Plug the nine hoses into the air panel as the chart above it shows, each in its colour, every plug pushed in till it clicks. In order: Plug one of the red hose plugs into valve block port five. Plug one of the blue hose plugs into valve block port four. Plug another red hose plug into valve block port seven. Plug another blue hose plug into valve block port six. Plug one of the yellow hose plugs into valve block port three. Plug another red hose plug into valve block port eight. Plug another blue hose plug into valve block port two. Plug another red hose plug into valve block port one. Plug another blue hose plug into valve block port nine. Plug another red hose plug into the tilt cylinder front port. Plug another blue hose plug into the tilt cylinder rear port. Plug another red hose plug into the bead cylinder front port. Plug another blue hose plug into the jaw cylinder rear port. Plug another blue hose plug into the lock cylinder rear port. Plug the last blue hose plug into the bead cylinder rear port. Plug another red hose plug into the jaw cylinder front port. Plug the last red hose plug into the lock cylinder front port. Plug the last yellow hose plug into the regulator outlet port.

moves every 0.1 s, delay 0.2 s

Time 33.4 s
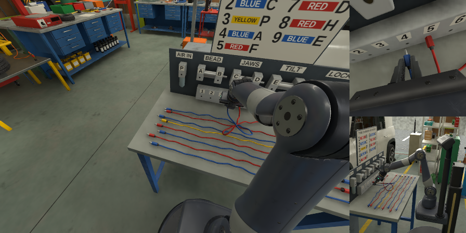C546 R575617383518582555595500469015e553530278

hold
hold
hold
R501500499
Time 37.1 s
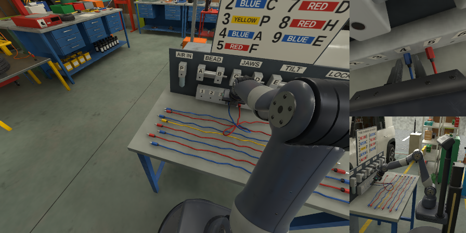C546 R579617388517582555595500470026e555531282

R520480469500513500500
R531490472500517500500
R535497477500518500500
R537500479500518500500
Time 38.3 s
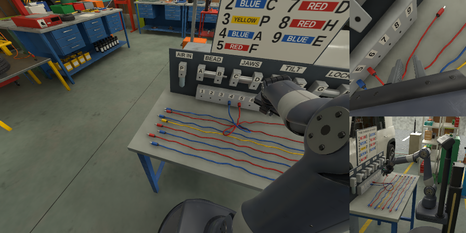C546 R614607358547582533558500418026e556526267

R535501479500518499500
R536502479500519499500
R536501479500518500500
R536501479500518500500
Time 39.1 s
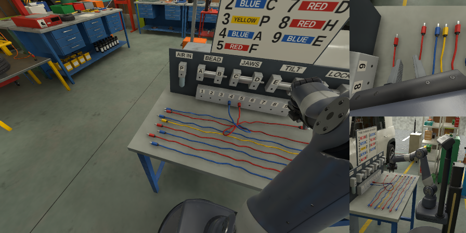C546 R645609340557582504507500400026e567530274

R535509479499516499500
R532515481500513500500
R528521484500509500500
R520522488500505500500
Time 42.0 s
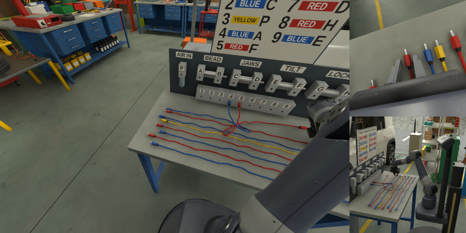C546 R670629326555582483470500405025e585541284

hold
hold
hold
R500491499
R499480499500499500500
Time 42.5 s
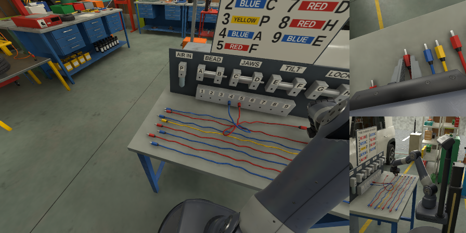C546 R670629326555582483470500405015e586541284

R497469500500495500500
R496463501500490500500
R495468502500485501500
R494476502500482501500
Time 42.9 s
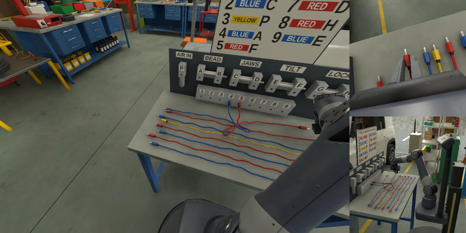C546 R670619326556582486475500403015e583538281

R493480502500481500500
R492482503500481500500
R493482503500481500500
R493482503501481500500
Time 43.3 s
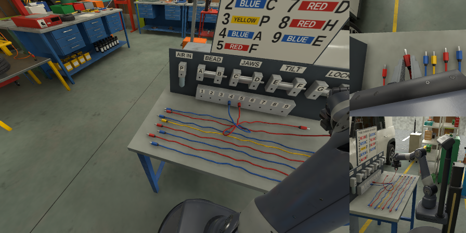C546 R667609327557582501502500400015e576533274

R493481503501481501500
R493481503500481501500
R493481503500481500500
R492482503500481500500
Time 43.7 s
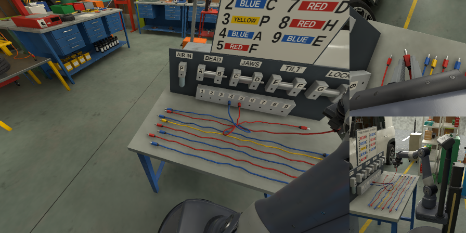C546 R664602329555582516527500404015e571529267

R492482503500480500500
R493482503500480500500
R493481503500480500500
R493482503500481500500
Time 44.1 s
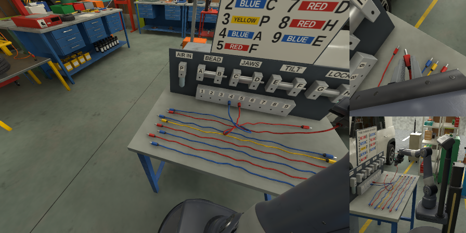C546 R661593331547582533557500418015e568527262

R491482504500481500500
R488484506500481500500
R481489511500481500500
R474494516500481501500
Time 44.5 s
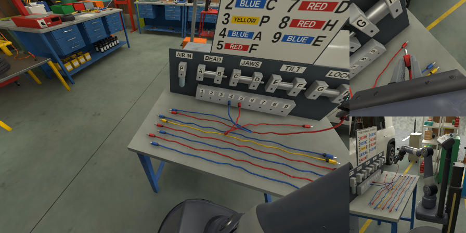C546 R657585332537582545577500437015e567527259

R466503523500483501500
R459511528500486500500
R456518530500491500500
R457521529500495500500
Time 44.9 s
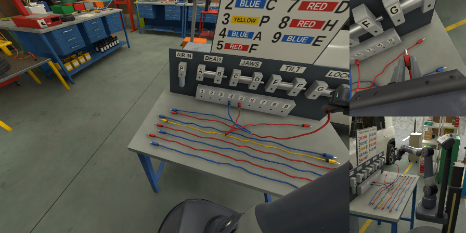C546 R645585341523582552591500459015e565526259

R459523528500497500500
R460524528501497500500
R465526527
R470529526500499501500
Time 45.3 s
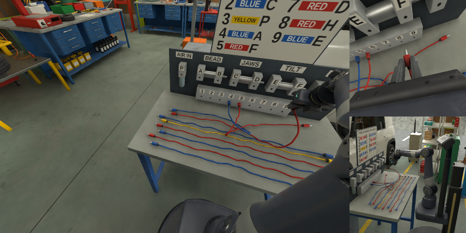C546 R626594354520582554594499466015e561526260

R478531525500499501500
R486532523
R494532519500499500500
R499529516
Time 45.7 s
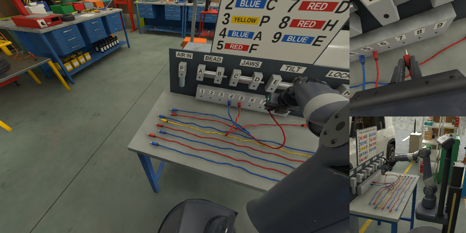C546 R615607365518582554595500468015e561527266

R501523512
R502515507501500500500
R501507503
hold
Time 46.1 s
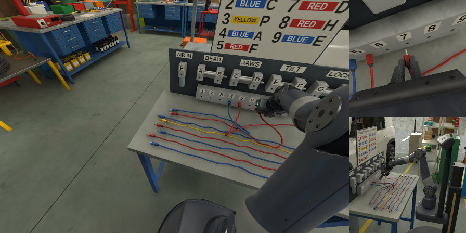C546 R614618371518582554595500469015e565530275

hold
hold
hold
R501499499
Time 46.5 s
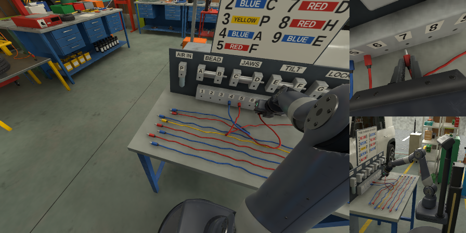C546 R614620372518582555595500469015e566531277

hold
hold
hold
hold
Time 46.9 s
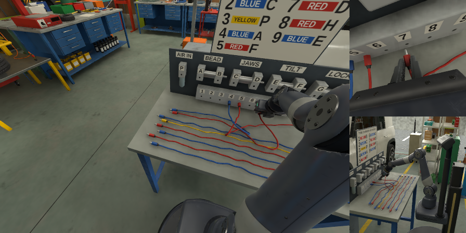C546 R615620372518582555595500469015e566531277

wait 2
R505498500
R509497502500499500500
R507498503
R503499504
R502499506
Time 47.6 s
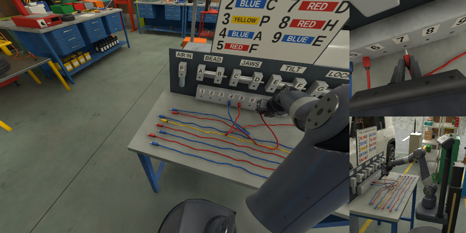C546 R617620372518582555595500469015e567531277

R502500508
R503500509
R504499509
R503500509
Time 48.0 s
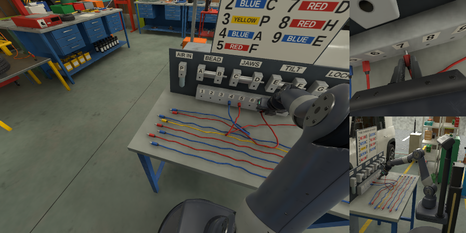C546 R618619375517582555595500470015e568532280

R504500510
R503500509
R503500506
R501500502
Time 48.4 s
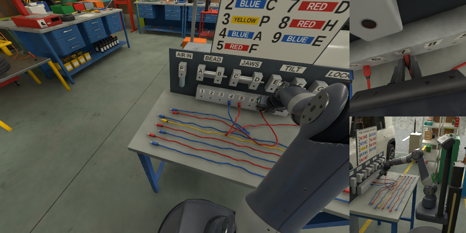C546 R619619378517583554595500470015e570534282

R500500498
hold
R500499498
hold
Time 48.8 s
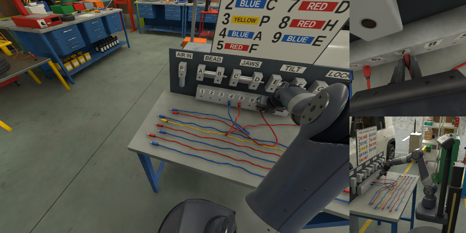C546 R619619378517582554595500470015e569533281

hold
R500499498500500500515
R500499498500500500511
hold
hold
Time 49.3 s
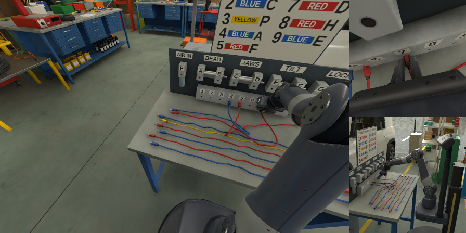C546 R619620377517582555595500470017e569533281

R499496497
R497490492
R493481485500499500500
R486470478500498500500
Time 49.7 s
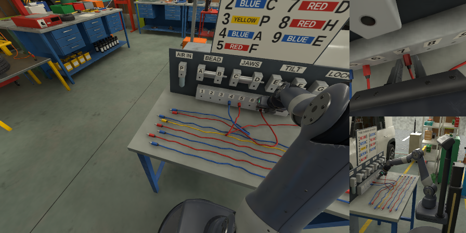C546 R618619377517582555595500470026e569533280

R474470478500493500500
R460479485500487500500
R452491493500483500500
R449498499500482500500
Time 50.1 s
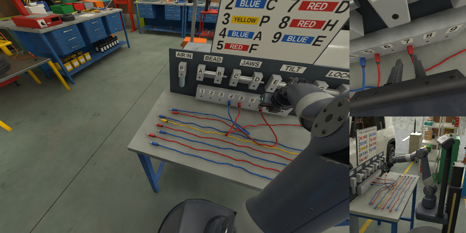C546 R612608369515582556597500475026e562528270

R449501502500481501500
R450501502500481501500
R450501502500481500500
R449502502500481500500
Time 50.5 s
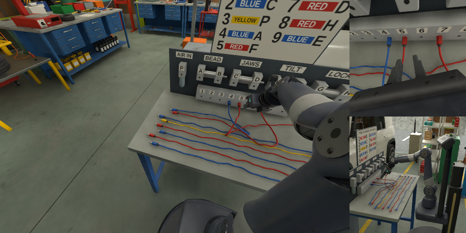C546 R590607368500582558600500501026e557526264

R450501502500481501500
R450501502500481501500
R450501503500481500500
R450501502500481500500
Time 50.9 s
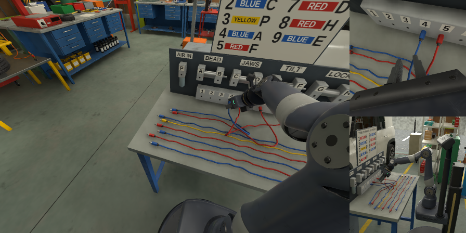C546 R568607369484582555596500529026e554525263

R450501502500482501500
R450501502500482501500
R450501502500481501500
R450501502500481501500
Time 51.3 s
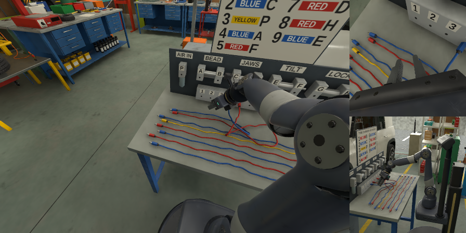C546 R546608370469582548584500554026e551526266

R451501502500481500500
R451501501500481500500
R450502501500481501500
R450502502500482501500
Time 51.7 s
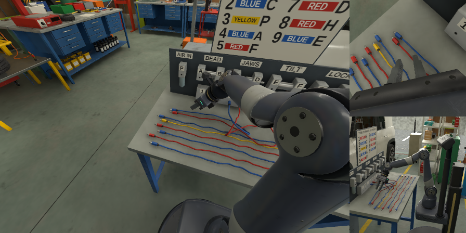C546 R524609371457582538566500575026e548527272

R452505502500483500500
R453509501500485500500
R459515501501488501500
R466520501501492501500
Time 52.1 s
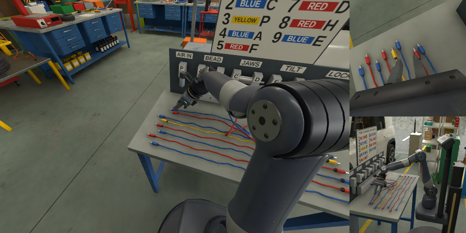C546 R502610372449582524542500591026e543530281

R475520501500496501500
R485516500
R493509500
R498503499
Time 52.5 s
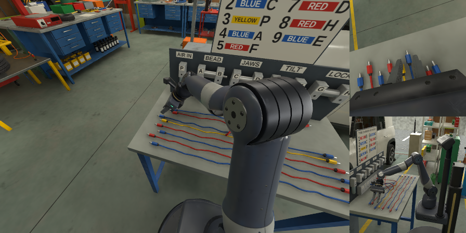C546 R488617373446582518531500595026e537535288

R500500499
hold
hold
R501503499
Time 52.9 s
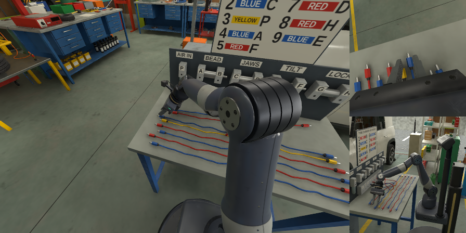C546 R485621373445582517530500595026e536535290

R501508499
R501512500
R500514500
R500512500500501500500
R500509500
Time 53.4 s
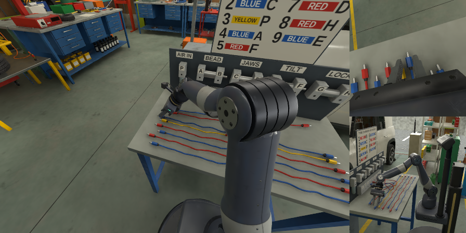C546 R485624373445582517530500595026e536536291

R501505499
hold
hold
R501500499500500500473
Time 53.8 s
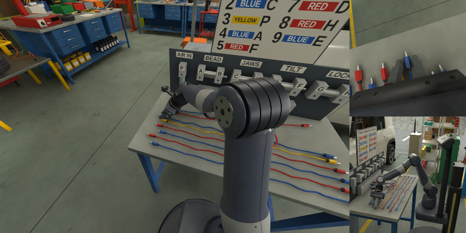C546 R484628373445582518531500595026e535537293

hold
hold
hold
hold
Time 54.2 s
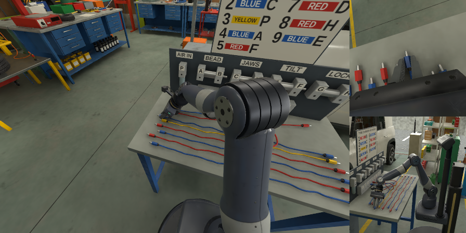C546 R485629373445582518531501595016e535537293

hold
R501491499
R502481499500501500500
R505470499500505500500
R507463499500509500500
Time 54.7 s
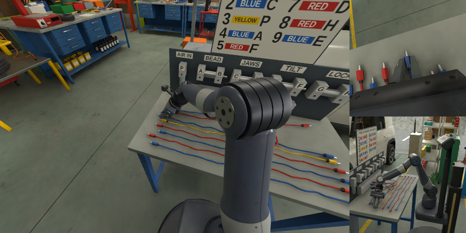C546 R485626373445582518531500595015e536537292

R510467499500514500500
R512475499500517500500
R513481499500518500500
R513482499500519499500
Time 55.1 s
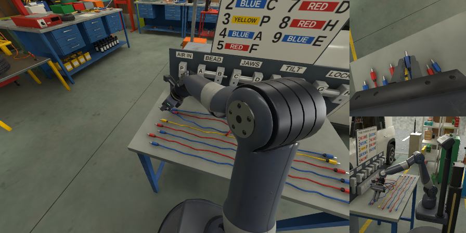C546 R488613373449582527547501588015e538532284

R513482499500519499500
R514481499500519500500
R514481499500519500500
R514482499500519500500
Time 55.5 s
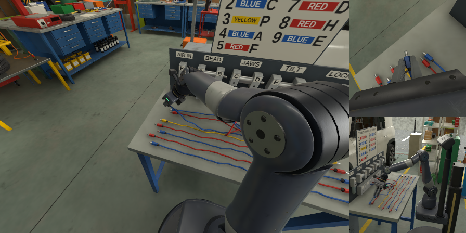C546 R493605373459582540570500572015e540529275

R514482499500519500500
R514481499500519499500
R514481499500519499500
R513482499500519500500
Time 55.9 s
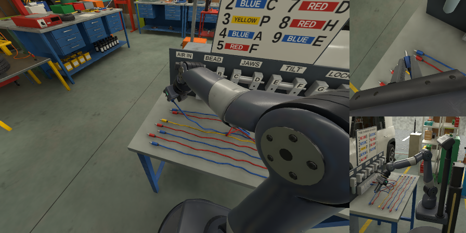C546 R499597373471582550587500549015e541526267

R513481499501519500500
R514482499500519500500
R515482499500519500500
R517483499500519500500
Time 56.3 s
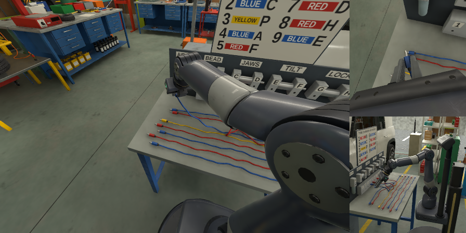C546 R504589373487582556597500523015e542525263

R523485499500519500500
R530488498500519500500
R542493497500517500500
R552499497500514500500
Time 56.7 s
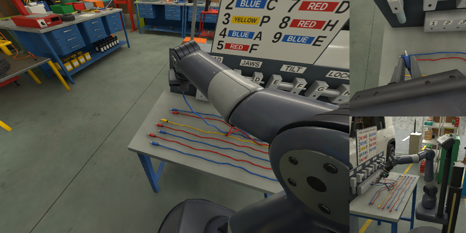C546 R513583373503582557600500495015e542525261

R556505497500510500500
R555510497500507500500
R552513497
R553515497500502499500
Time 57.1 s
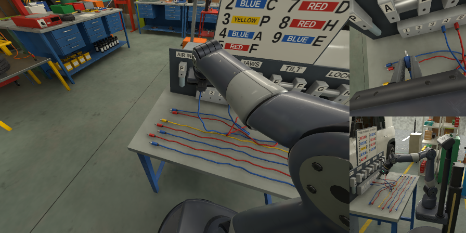C546 R535583372513582556597501477015e545524258

R553515497
R553515496500501500500
R553515496500501500500
R552515497
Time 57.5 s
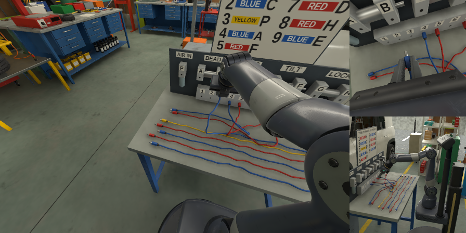C546 R558590370515582555596500474015e548524256

R552516497499501499500
R551516498499502500500
R548518500
R543522502
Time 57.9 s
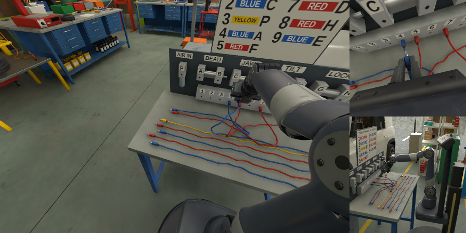C546 R580597369516582554596500472015e551524258

R535526506501501499500
R526529510
R518530512
R511528512
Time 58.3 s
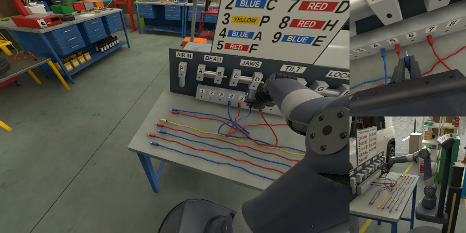C546 R598607371517582555596500471015e556526266

R506523510
R503515507500500500500
R501507503
hold
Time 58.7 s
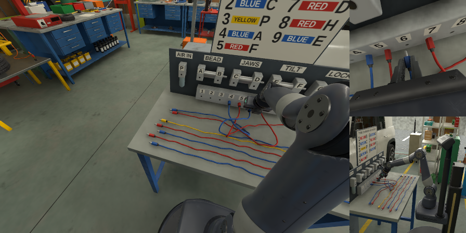C546 R602618376517582554595500470015e561530276

hold
R504497501501501500500
R507497502
R506498503
R503498505
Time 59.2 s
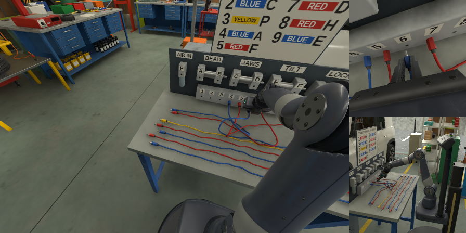C546 R602620377517582554595500470015e562530278

R503499506
R503500508
R503499509
R503499509
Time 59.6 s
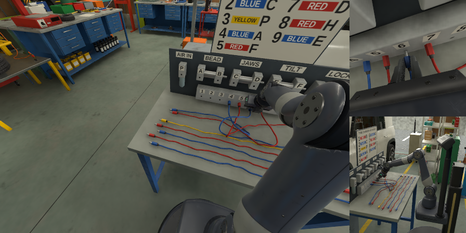C546 R605619379517582555595500469015e563531280

R503499510
R503499510
R503499508
R502499506
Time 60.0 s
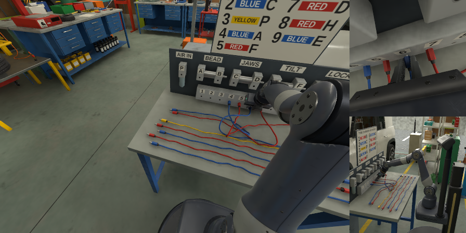C546 R606619382517583554595500469015e564533283

R501499502
R500499499
R499499498
hold
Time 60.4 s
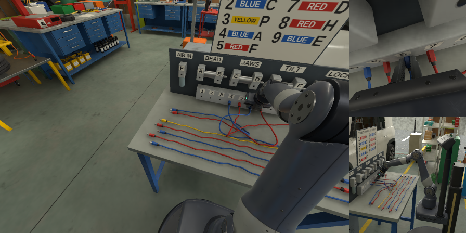C546 R606619383517583554595500469015e565533283

hold
hold
hold
hold
